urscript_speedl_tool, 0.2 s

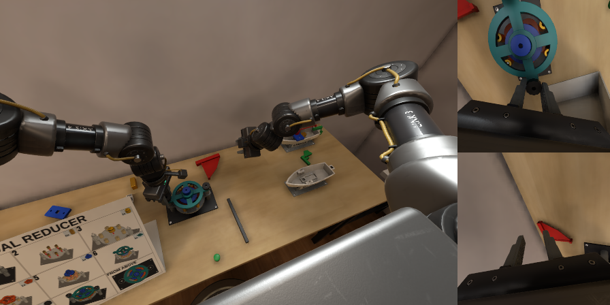R 45 557 528, -37 77 52, 12 60 -79, 37. L -226 600 313, 1 100 -1, -11 -1 -99, 28. Base. Camera 712, 0 75 66, 100 0 0

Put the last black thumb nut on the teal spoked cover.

speedl(in_tool([0.000, 0.000, 0.000, 0.00, 0.00, 0.00]), a=5) # right
rq_move(170) # right
speedl(in_tool([0.005, -0.001, 0.000, 0.05, -0.01, 1.99]), a=5) # left
rq_move(255) # left
set_base([0.000, 0.000, 0.00])
